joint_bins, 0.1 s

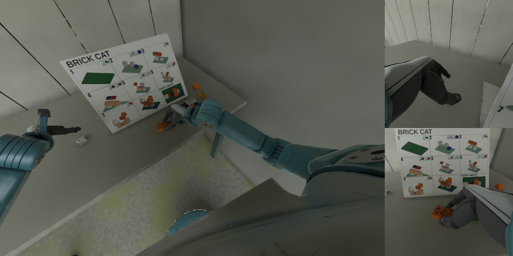R joints 32 29 -35 124 22 -67 76, 521 -67 64, 13 65 -75, 98 -20 0, 15, tips 15 25 124, 15 66 125, 7 44 63. L joints 43 41 -33 113 8 -79 114, 631 271 97, 59 -37 -72, -51 -86 2, 34, tips 15 -13 124, 15 -80 125, 7 -44 74. Torso joints 194. Base. Camera 184 -31 486, 53 -25 -81, -43 -90 0

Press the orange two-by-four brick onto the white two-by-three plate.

128 125 129 132 116 117 138 1 128 128 128 128 128 128 128 128 128 128 128 128 128 128 128 128 91 128 128 128 128 128 128 128 128 128 128 128 128 128
